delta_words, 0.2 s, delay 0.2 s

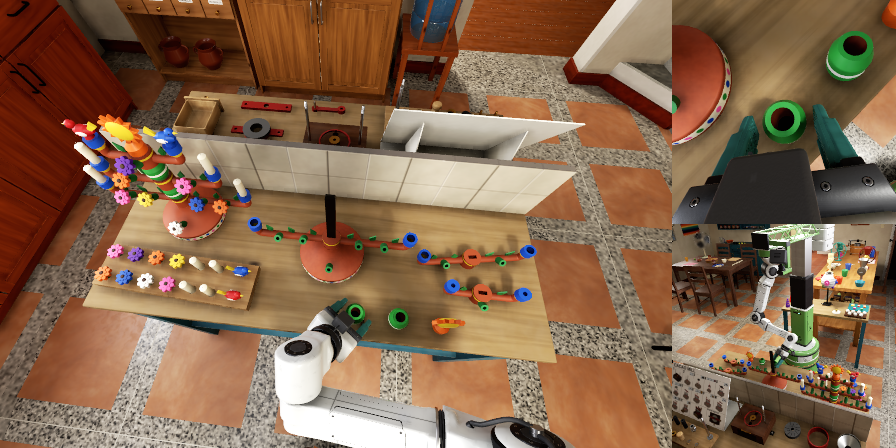R 41 687 110, 46 74 49, 73 0 -68, 62. Base. Head 20 63. Camera 720, 0 89 45, 100 0 0

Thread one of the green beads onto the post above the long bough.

R right 6 down 9 away 6 tipaway 0 close 30
